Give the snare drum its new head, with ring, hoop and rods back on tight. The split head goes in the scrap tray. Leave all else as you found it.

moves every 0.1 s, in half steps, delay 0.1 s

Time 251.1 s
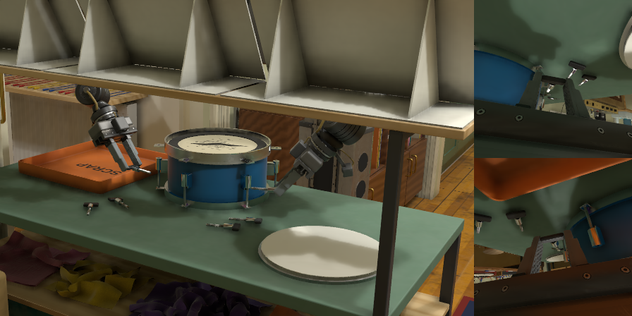C516 R439627655551576460561501579035e423548739 L527628622437577511482500402035e630550616

R498564499500504500500 L499558497500498500500
R499542502500502500500 L500538500
R499520502 L501520503
hold
R500502500
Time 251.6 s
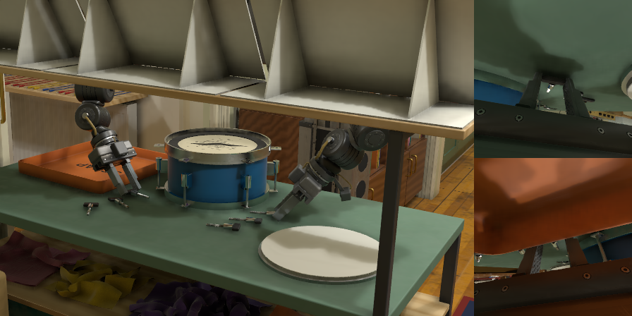C516 R438640654550576459563500578035e429556734 L527640622436576510484500401035e627557617

hold
hold
R500500500500500500513 L500502500501500498513
hold
hold
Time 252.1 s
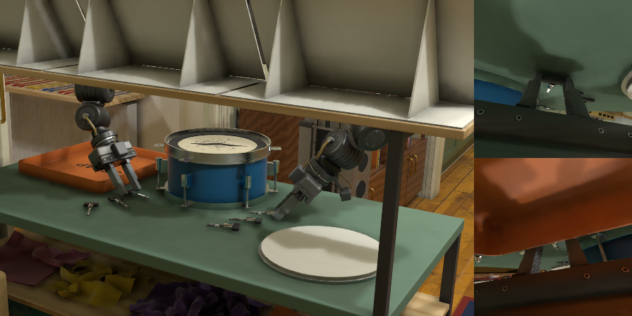C516 R438640654550576459563500578038e429557734 L527640622436577510484500401035e627557617

L501502498
hold
R500500500
hold
hold
